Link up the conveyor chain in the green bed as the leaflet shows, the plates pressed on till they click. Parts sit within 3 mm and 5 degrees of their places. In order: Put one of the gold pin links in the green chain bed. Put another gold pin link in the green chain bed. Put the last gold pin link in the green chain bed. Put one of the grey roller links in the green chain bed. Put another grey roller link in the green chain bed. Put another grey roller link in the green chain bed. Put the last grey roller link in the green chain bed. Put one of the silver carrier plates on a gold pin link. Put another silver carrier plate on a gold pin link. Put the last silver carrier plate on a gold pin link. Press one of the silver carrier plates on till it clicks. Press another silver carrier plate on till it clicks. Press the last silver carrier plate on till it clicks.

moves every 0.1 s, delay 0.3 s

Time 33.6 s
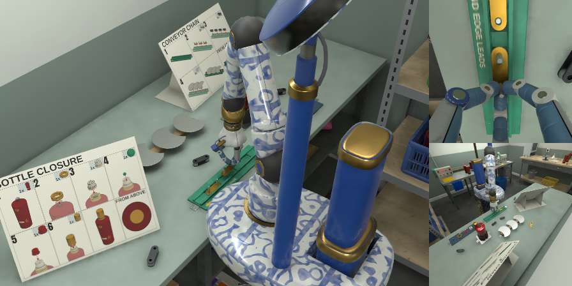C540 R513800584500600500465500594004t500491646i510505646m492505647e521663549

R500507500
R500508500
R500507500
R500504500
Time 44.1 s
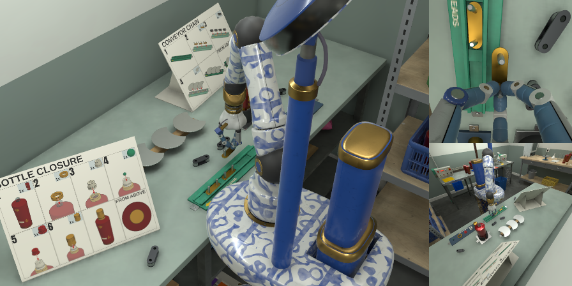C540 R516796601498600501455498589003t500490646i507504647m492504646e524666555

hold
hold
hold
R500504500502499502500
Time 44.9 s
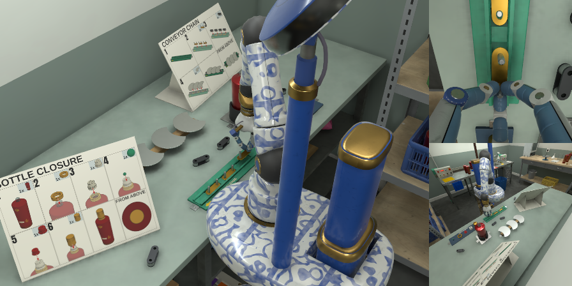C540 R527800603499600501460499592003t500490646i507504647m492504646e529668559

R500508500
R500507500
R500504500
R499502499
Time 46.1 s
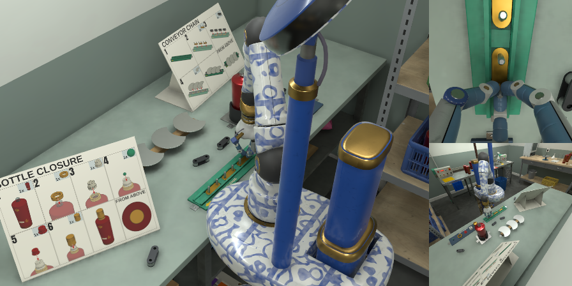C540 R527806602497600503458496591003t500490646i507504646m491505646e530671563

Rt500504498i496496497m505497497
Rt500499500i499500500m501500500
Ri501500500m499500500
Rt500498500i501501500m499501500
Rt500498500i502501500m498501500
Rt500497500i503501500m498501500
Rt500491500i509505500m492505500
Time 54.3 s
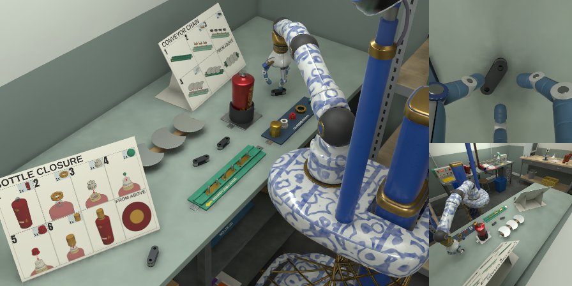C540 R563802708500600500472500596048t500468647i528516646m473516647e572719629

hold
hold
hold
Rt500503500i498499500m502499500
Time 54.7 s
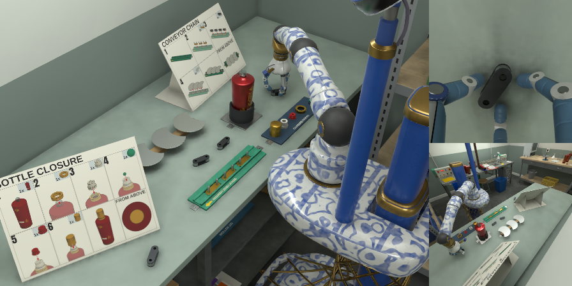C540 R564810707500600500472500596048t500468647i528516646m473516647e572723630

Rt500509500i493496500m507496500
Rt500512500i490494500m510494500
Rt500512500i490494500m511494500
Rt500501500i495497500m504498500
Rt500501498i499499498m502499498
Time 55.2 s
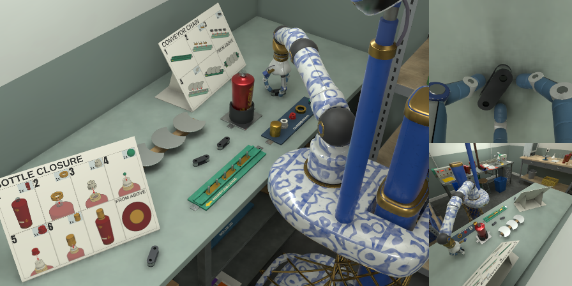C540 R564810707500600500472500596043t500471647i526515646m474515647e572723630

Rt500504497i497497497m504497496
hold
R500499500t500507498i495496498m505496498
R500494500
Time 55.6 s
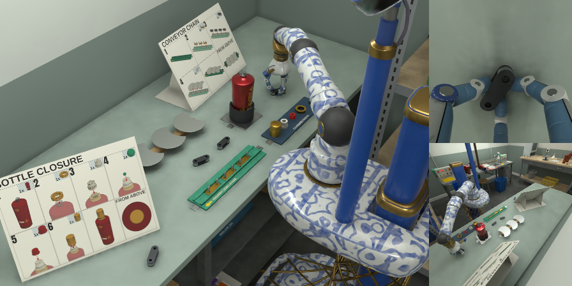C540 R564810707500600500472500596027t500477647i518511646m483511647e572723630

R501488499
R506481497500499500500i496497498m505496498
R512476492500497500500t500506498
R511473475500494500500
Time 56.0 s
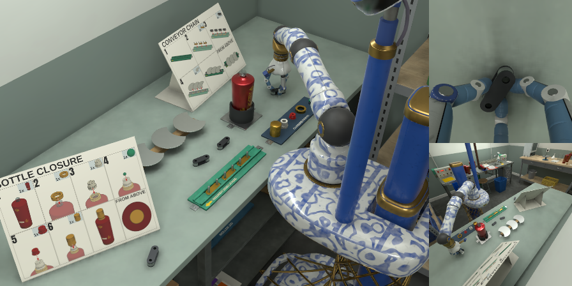C540 R564809707500600500472500596023t500480646i516510645m485510645e572723630

R505474457500492500500
R497478446500491500500
R491483444499491499500
R487487443498490499500
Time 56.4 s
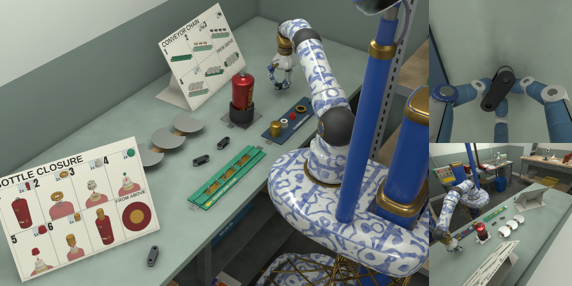C540 R568801703500600500468499595022t500480646i516510645m485510645e573709627

R485488443498490500500
R484490443499491500500
R483492443499491500500
R481494444499491499500
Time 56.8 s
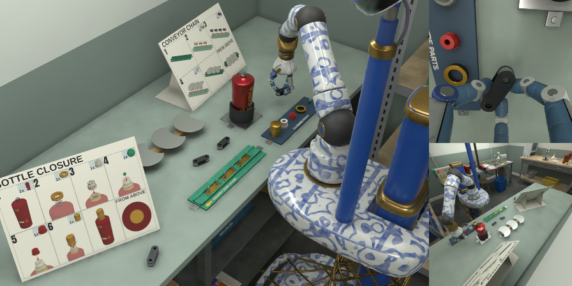C540 R565793681500600501455499589022t500480646i516510645m485510645e571684613

R480495445498491499500
R479496445498490500500
R478498446499490500500
R477500446499491500500t500506498i497496499m505495497
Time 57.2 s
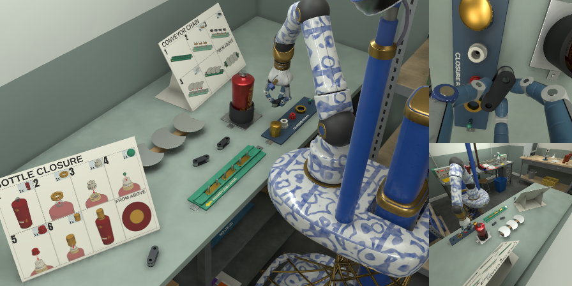C540 R558790657500600502444499583022t500480646i516510645m486510645e569671599

R475501447499491500500
R474503448499491500500
R473506451499491500500
R472511457499491500500m505493497
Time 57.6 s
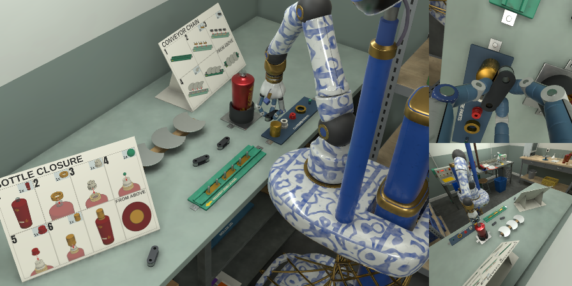C540 R549789634500600501433499575021t500480646i515510644m486511645e567663586

R474515466499493500500
R478517479499494500500
R484516491499496500500
R491510498
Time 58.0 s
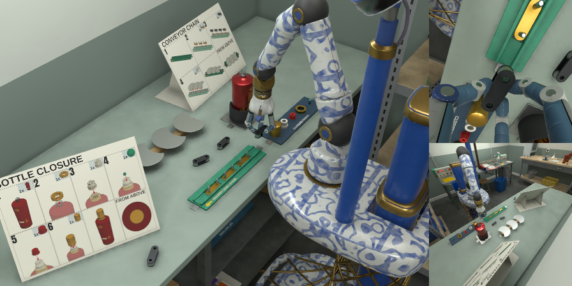C540 R537792614500600501424499565021t500480646i514510645m486511645e563661578

hold
hold
hold
hold
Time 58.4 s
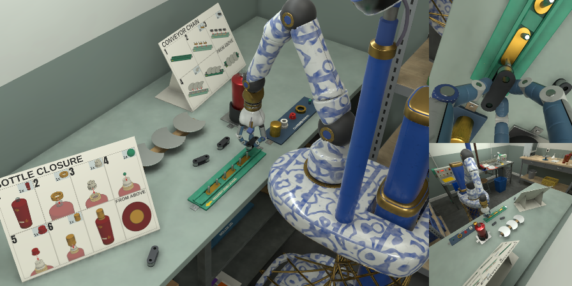C540 R530799608501600500420501560020t500480646i514510645m486510645e556664580

hold
R499501498500501500500
R498503496500503500500t500507498i499495499m504493497
R498504497
R499504499
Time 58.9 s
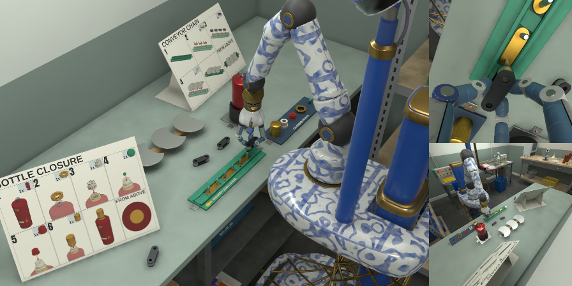C540 R530799608500600500420500561020t500480646i514510645m486510645e556664580

R500504500
R500505500
R500505500
R500506500
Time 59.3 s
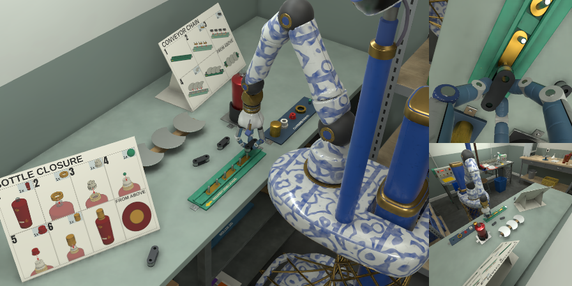C540 R529800607500600500422500563020t500480647i514509645m486510645e554665580

hold
hold
hold
R500503500
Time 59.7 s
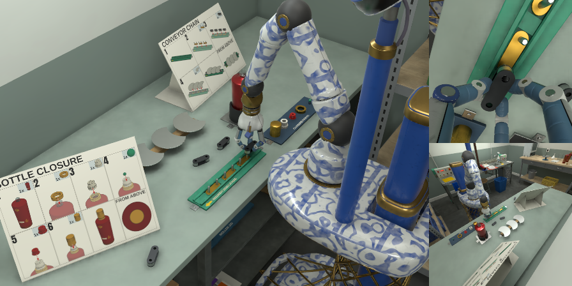C540 R529803607500600500422500563020t500480647i514509645m486510645e553666582

R500507500
R500508500
R500506500
R500503500
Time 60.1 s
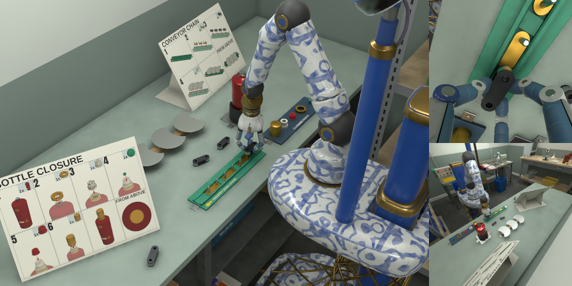C540 R529804607500600500422500563020t500480647i514509645m486510645e552667582

Rt500507497i500496499m504492497
hold
hold
Rt500504499i500498500m502496499
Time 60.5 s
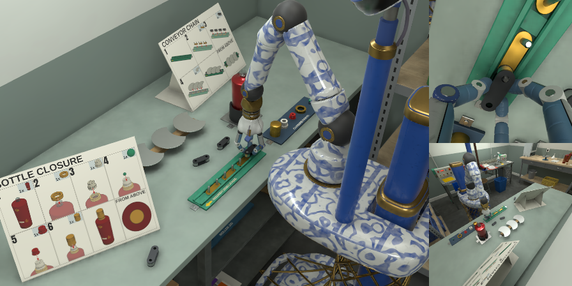C540 R529806607500600500422500563020t500480647i514509645m486510645e551669584

Rt500500501i499500500m500501500
Rt500499500i501501500m499501500
Rt500498500i502501500m498501500
Rt500497500i503501500m498500500
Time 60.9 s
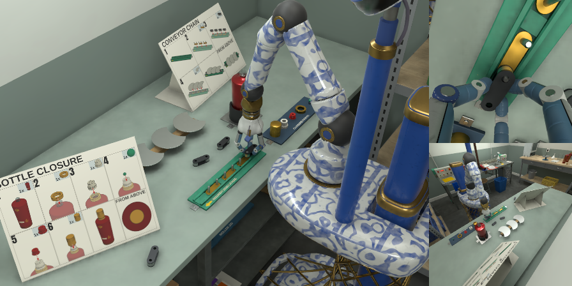C540 R529806607500600500422500563021t500480647i515510645m486510645e551669584

Rt500497500i503501500m497501500
Rt500491499i509504500m491504500
Rt500488499i510504501m489504501
Ri509504501
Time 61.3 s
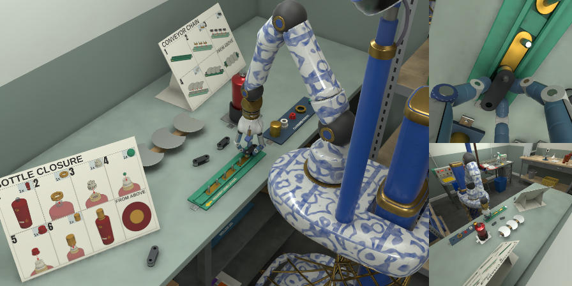C540 R529806607500600500422500563026t500477647i516511646m484512646e551669584

Rt500497500
Rt500501500m497501500
hold
R500496500
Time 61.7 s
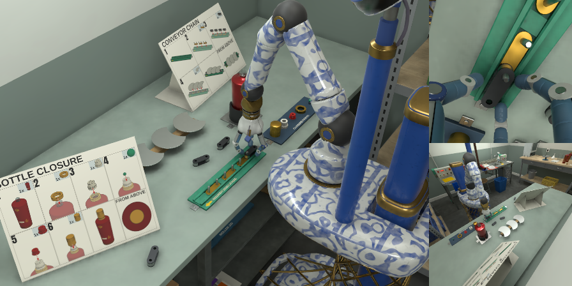C540 R529806607500600500422500563047t500466646i526515646m474515646e551669584

R500488500t500501500
R496479503
R488474507500499500500
R474476515500498500500
R461484523500497500500
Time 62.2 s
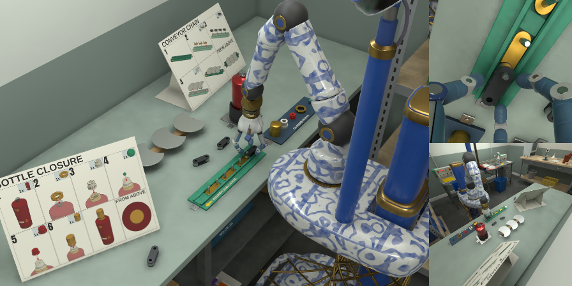C540 R529804607500600500422500563048t500468646i527516646m472516646e552667583

R455494526500497500500
R457502525500498500500
R465508520500498500500
R477513513501498501500
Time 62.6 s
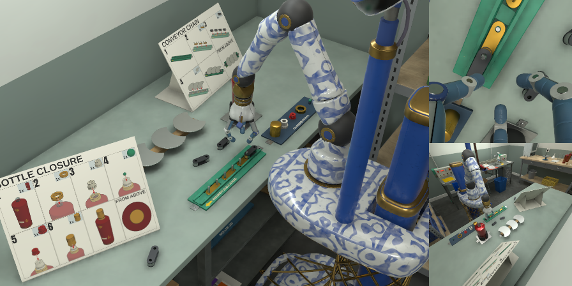C540 R519795613500600500420500561048t500468646i527516646m472516646e553666580

R488512507
R496506503
hold
R500500500500500500500
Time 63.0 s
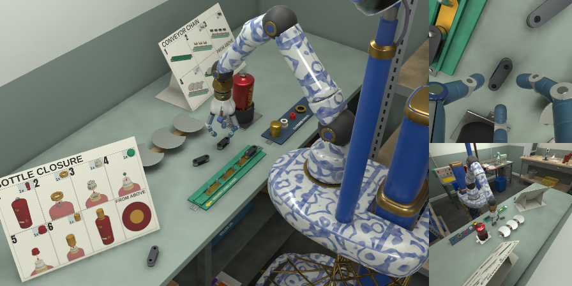C540 R505798621501600500419501558048t500468646i527516646m472516646e544674585

hold
hold
R501507501
R502515501
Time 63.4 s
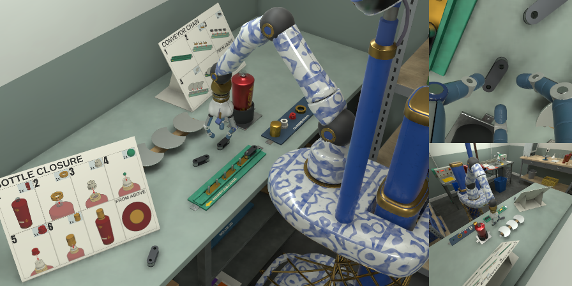C540 R504799622500600500418500558048t500468646i527516646m472516646e543675586

R502522501
R501524501
R501519500
R500511500
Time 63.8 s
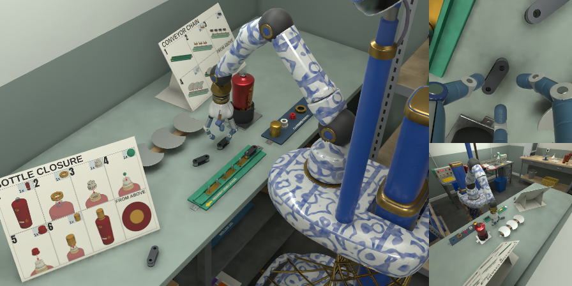C540 R504802622500600500418500558048t500468646i527516646m472516646e542677587

R500504500
R500501500
hold
hold
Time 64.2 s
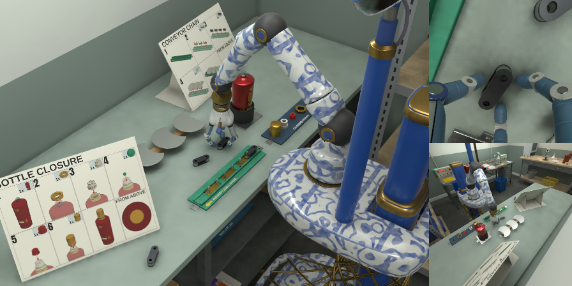C540 R504810623500600500418500558048t500468646i527516646m472516646e539681590

Rt500502500i498498500m502499500
Rt500508500i493496500m507496500
Rt500511500i490494500m510494500
Rt500511500i490494500m510494500
Rt500503500i498499500m502499500
Rt500501499i498498498m502499498
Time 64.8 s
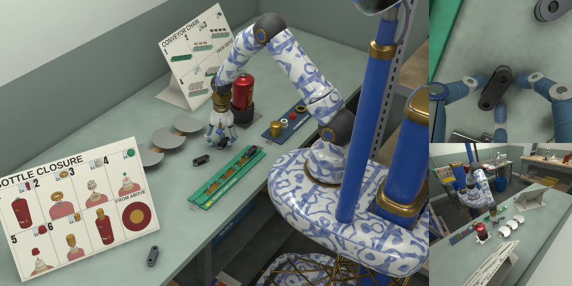C540 R504810623500600500418500558043t500471646i525515646m474515646e539681590

R500499500t500503497i496497496m504497496
R500495500m504497497
R500489500t500506498i494496498m506496498
R501480497
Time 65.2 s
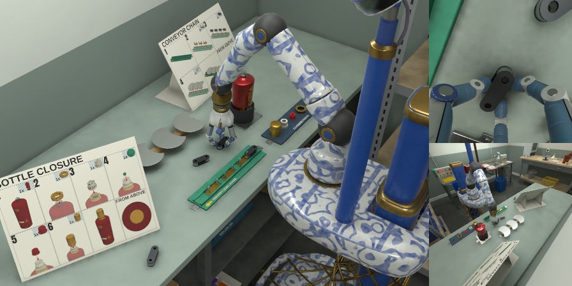C540 R504810623500600500418500558028t500478647i518511646m481511646e539681590

R504473491
R509472476
R513475462500501500500i497496498m502497499
R516482453t500506498
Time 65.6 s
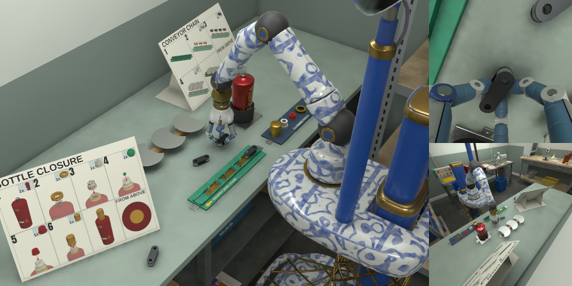C540 R504806622500600500418500558021t500479645i514510644m486510644e541678589

R518489451499501499500
R517497454499501499500
R515502459i496495498m502496499
R511508470499501500500
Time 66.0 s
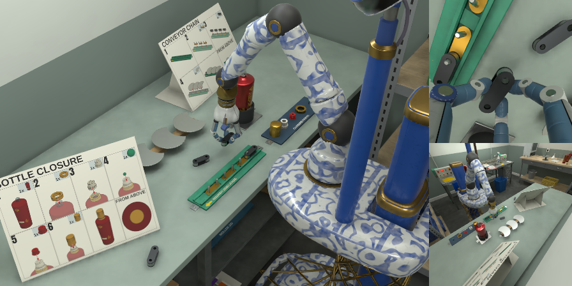C540 R509796608499600501419499559021t500479646i514510645m486510644e547668578

R507511481
R503508491
hold
hold
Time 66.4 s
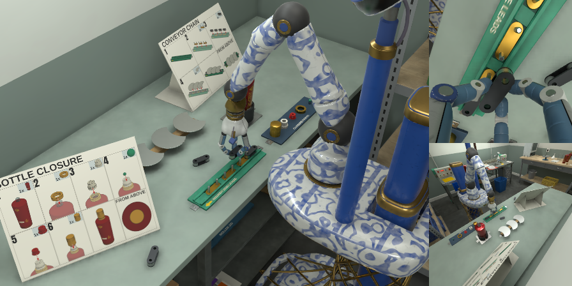C540 R515797592499600501420499560020t500480646i514510645m486509645e550663570

Ri497494497
R500500500
R499503499500499499500
R499506499500498499500
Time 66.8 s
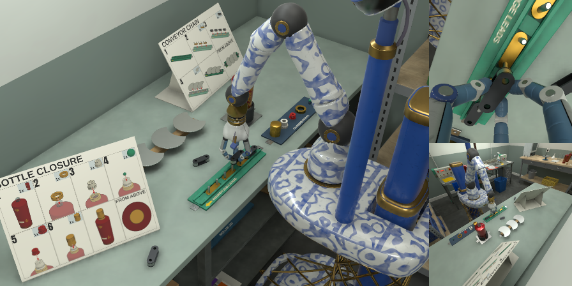C540 R516799589500600500420500560020t500480646i514510645m486509645e549664570

R499507499
R499505500
R499505500
R500506500
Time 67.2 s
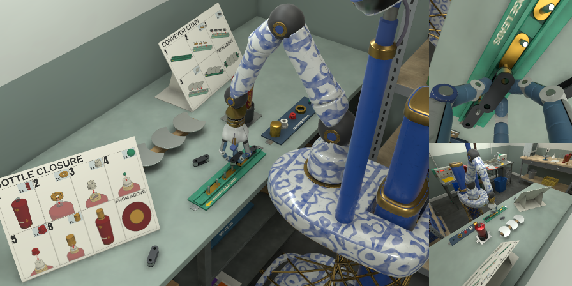C540 R516801589501600500419501558020t500480646i514510645m486509645e547665570

hold
hold
hold
hold
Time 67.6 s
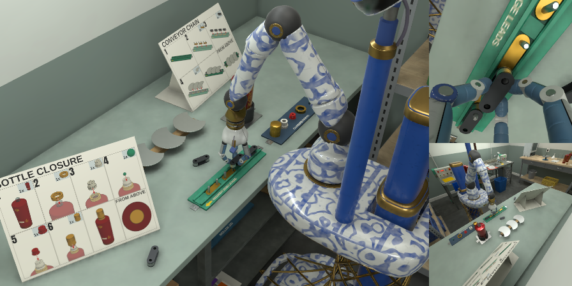C540 R515803589501600500419501558020t500480646i514510645m486509645e545667571

R500504500
R500507500
R500508500
R500506500
hold
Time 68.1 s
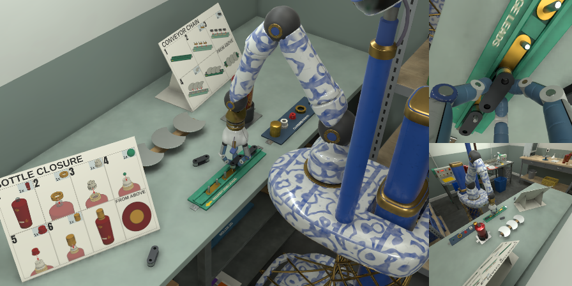C540 R515804589501600500419501558020t500480646i514509645m486509645e544667572

hold
hold
Rt500503499i498497499m500498499
Rt500501500i499500500m501500500
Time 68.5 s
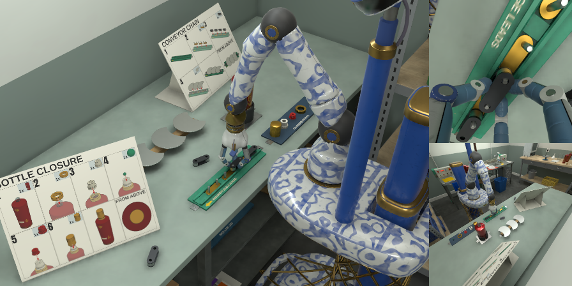C540 R515806589501600500419501558020t500480646i514509645m486509645e542669573

Rt500499500i501500500m499501500
Rt500498500i502501500m498501500
Rt500498500i503501500m497501500
Rt500497500i503501500m497501500
Rt500491500i509504501m490505501
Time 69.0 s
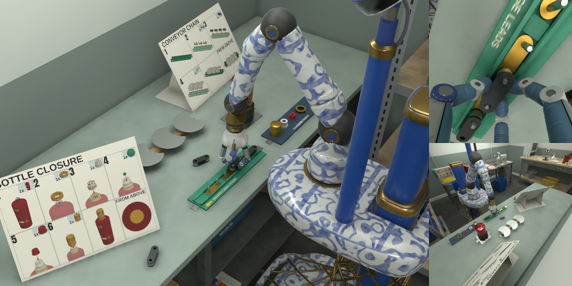C540 R515806589501600500419501558022t500479646i514510645m486510645e542669573

Rt500490500i510504501m489505501
Rt500494500i509504501
Rm495502501
hold
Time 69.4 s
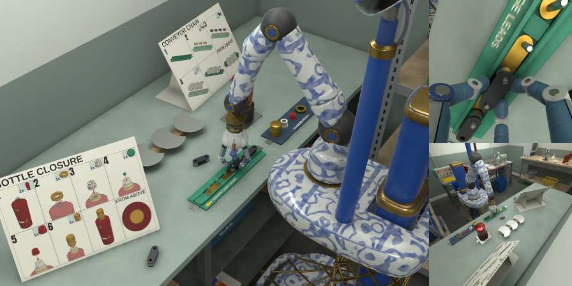C540 R515806589501600500419501558031t500474646i518512645m482512645e542669573

hold
R500497500m499500500
R500490500
R498482501500501500500
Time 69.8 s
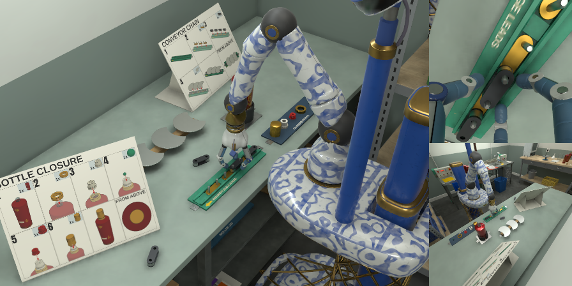C540 R515806589501600500419501558048t500468646i527516646m473516646e542669573

R493475503500504500500
R482476506500508500500
R469482511500512500500
R459489515501515500500
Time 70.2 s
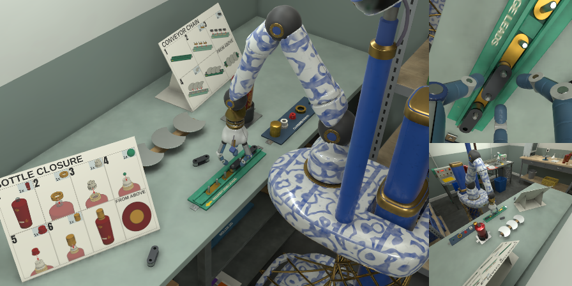C540 R515801589500600500419500559048t500468646i527516646m472516646e545666571

R456495515500516500500
R458501514500515500500
R463506513500513500500
R471510511501511501500
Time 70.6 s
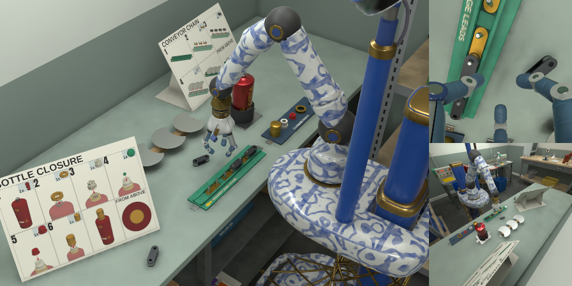C540 R501794594500600500432500573048t500468646i527516646m472516646e545666568

R481513507501508501500
R490511503501505501500
hold
hold
